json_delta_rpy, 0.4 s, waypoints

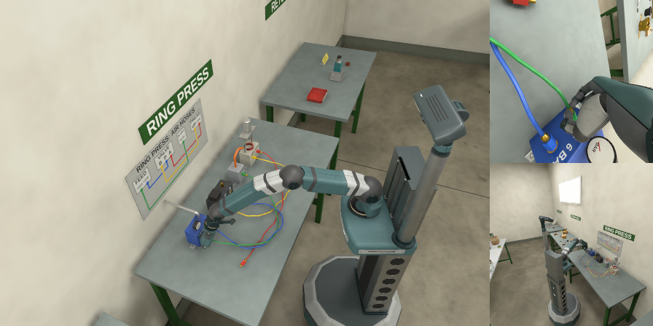R 767 47 50, 27 -56 -78, 34 82 -46, 1, tips 19 34 107, 19 56 108, 6 45 62. Base. Camera 454 1008 1473, 7 -71 -70, -100 -4 -7

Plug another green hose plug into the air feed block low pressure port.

{"arm": {"position": {"x": 10.0, "y": -5.8, "z": 5.5}, "rotation": {"roll": 0.2, "pitch": -0.7, "yaw": -0.2}, "grip": 0.00, "thumb": {"thumb_x": 2.4, "thumb_y": 28.0, "thumb_z": -21.0}, "index": {"index_x": 5.9, "index_y": -25.9, "index_z": -21.9}, "middle": {"middle_x": 0.0, "middle_y": -0.3, "middle_z": 0.4}}}
